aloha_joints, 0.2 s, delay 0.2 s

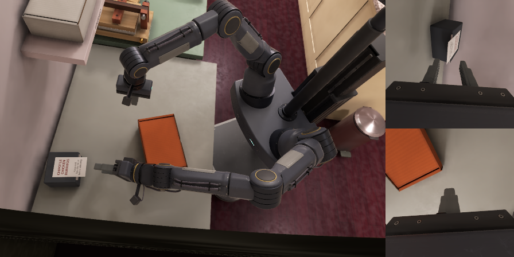R joints -10 45 -6 55 -17 79 -52, 615 -199 151, 4 -1 -100, 87 -48 4, 0. L joints 4 70 30 59 -26 -1 67, 794 -16 97, 78 -52 -35, 33 -13 94, 40. Torso joints 394. Base. Camera 743 281 1027, -29 -32 -90, -90 40 15
[0.077, 1.214, 0.530, 1.025, -0.448, -0.009, 1.172, 0.36, -0.173, 0.793, -0.100, 0.966, -0.292, 1.386, -0.916, 0.00, 0.394, 0.000, 0.000, 0.000]

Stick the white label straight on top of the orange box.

[0.061, 1.348, 0.619, 0.840, -0.488, 0.066, 1.116, 0.36, -0.174, 0.793, -0.100, 0.967, -0.292, 1.386, -0.916, 0.00, 0.394, 0.000, 0.000, 0.000]
